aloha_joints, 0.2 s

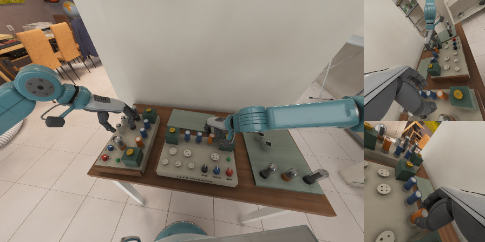R joints 100 55 -114 126 43 -51 65, 454 -174 106, 1 0 -100, 91 43 1, 19, tips 16 30 124, 21 65 125, 4 65 126. L joints 70 53 -53 114 88 -74 -11, 460 175 215, 1 1 -100, -43 90 0, 45, tips 15 -17 124, 21 -77 125, 4 -77 125. Torso joints 314. Base. Head -6 47. Camera 145 -9 550, 68 -7 -73, -11 -99 0
[1.224, 0.932, -0.919, 1.982, 1.530, -1.285, -0.190, 0.46, 0.015, -0.017, 0.124, 0.021, -0.077, 0.125, 0.004, -0.077, 0.125, 1.749, 0.965, -1.990, 2.204, 0.743, -0.882, 1.138, 0.20, 0.016, 0.030, 0.124, 0.021, 0.065, 0.125, 0.004, 0.065, 0.126, 0.314, 0.000, 0.000, 0.000, -0.108, 0.812]

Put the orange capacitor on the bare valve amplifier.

[1.224, 0.931, -0.919, 1.981, 1.530, -1.285, -0.191, 0.47, 0.016, -0.017, 0.124, 0.021, -0.077, 0.125, 0.004, -0.077, 0.125, 1.743, 0.960, -1.990, 2.200, 0.736, -0.882, 1.142, 0.06, 0.015, 0.030, 0.124, 0.021, 0.064, 0.125, 0.004, 0.064, 0.126, 0.314, 0.000, 0.000, 0.000, -0.108, 0.812]
